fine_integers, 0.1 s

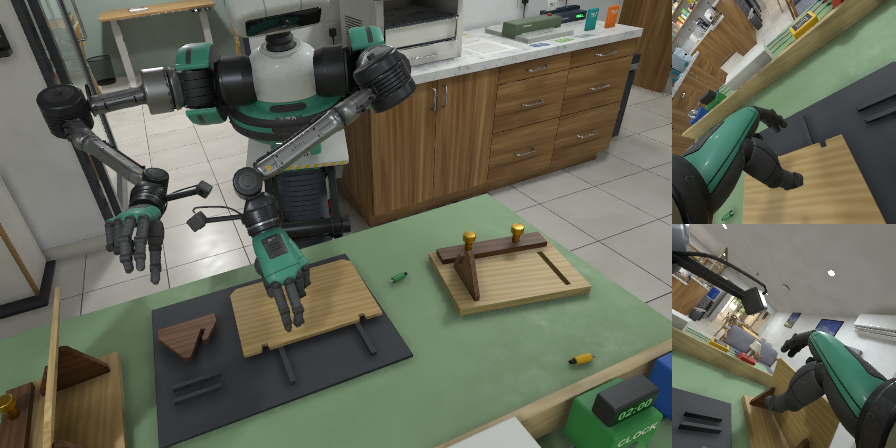R 622 -234 210, 79 6 -61, 61 4 79, 75, tips 15 2 125, 24 92 126, 6 92 125, -10 40 66, -22 39 60. L 621 -28 100, -1 0 -100, -90 -44 1, 78, tips 15 0 124, 24 -93 125, 7 -93 125, -10 -40 66, -22 -39 59. Base. Camera 1231 75 665, -83 1 -55, 7 99 -8
62170,-23366,21041,16255,17489,8577,7504,1502,189,12453,2368,9221,12554,632,9164,12497,-1018,4019,6646,-2164,3897,6013,62126,-2758,10008,26607,-16595,-76,7796,1478,-20,12429,2388,-9318,12542,652,-9312,12498,-1014,-4013,6594,-2153,-3883,5938,0,0,0

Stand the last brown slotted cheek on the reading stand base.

62068,-23295,21118,16243,17488,8574,7564,1519,146,12450,2365,9256,12551,631,9180,12499,-1032,4061,6581,-2132,3923,5938,62046,-2666,10082,26604,-16599,-72,7765,1491,-69,12420,2386,-9336,12540,649,-9330,12499,-1022,-4064,6534,-2100,-3920,5939,-1305,-3549,-920
